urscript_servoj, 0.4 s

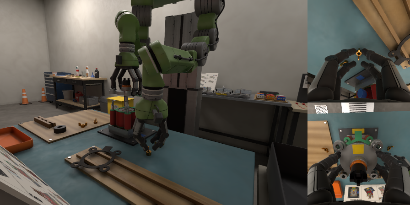R joints -30 -18 70 60 121 147 61, 429 1 180, 0 0 -100, 1 100 0, 79, tips 19 -48 147, 18 47 147, -18 47 146, -18 -48 147. L joints 1 2 47 39 147 116 -85, 520 179 43, -10 -10 -99, 70 -71 0, 11, tips 19 14 147, 18 -14 146, -18 -14 146, -18 14 146. Torso joints 841. Base. Camera 889 427 263, -82 -53 -20, -55 84 3
servoj([-0.5200, -0.3103, 1.2153, 1.0521, 2.1104, 2.5597, 1.0657]) # right
rq_move(95) # right
set_thumb([0.019, -0.048, 0.147]) # right
set_index([0.018, 0.047, 0.147]) # right
set_middle([-0.018, 0.047, 0.146]) # right
set_ring([-0.018, -0.048, 0.147]) # right
servoj([0.0107, 0.0377, 0.8290, 0.6795, 2.5656, 2.0177, -1.4757]) # left
rq_move(232) # left
set_thumb([0.019, 0.014, 0.147]) # left
set_index([0.018, -0.014, 0.146]) # left
set_middle([-0.018, -0.014, 0.146]) # left
set_ring([-0.018, 0.014, 0.146]) # left
set_torso([0.841])
set_base([0.000, 0.000, 0.0000])

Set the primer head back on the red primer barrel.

servoj([-0.5197, -0.2901, 1.1256, 1.0899, 2.1638, 2.4913, 1.1191]) # right
rq_move(125) # right
set_thumb([0.019, -0.034, 0.146]) # right
set_index([0.018, 0.025, 0.145]) # right
set_middle([-0.018, 0.026, 0.144]) # right
set_ring([-0.018, -0.025, 0.145]) # right
servoj([0.0107, 0.0364, 0.8296, 0.6804, 2.5656, 2.0177, -1.4756]) # left
set_base([0.000, 0.000, 0.0001])
